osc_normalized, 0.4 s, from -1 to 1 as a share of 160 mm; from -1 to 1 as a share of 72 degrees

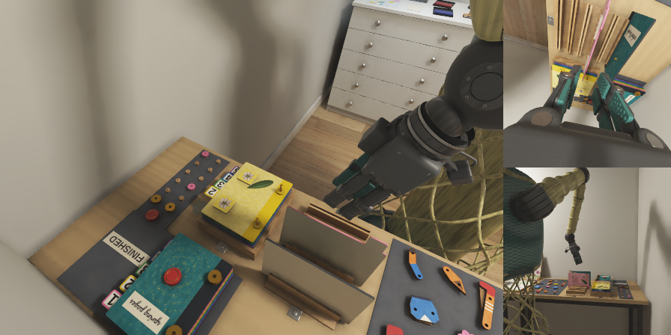R 581 51 1047, 18 -28 -94, 83 56 -1, 31. Base. Camera 834 220 1375, -31 -62 -72, -91 42 3

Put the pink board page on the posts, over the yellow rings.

[-0.035, 0.040, -0.391, -0.007, -0.003, 0.001, 0.65, 0.000, 0.000, 0.000]
